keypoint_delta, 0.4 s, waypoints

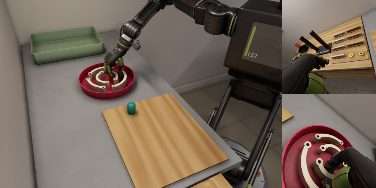R -107 575 878, 8 100 2, -92 8 -37, 11, tips 15 33 125, 24 58 126, 7 59 125, -10 43 56, -22 41 51. L 411 330 367, 0 100 -1, 57 0 82, 96, tips 15 12 123, 21 -106 124, 4 -106 125, -13 -107 122, -28 -104 102. Base. Camera 610, 1 62 79, 100 -2 0

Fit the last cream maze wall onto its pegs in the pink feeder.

R503485501503500500491500496t500496500i500506499m500504500r500500500l500500500 L501500499499499502499500502 B500499500
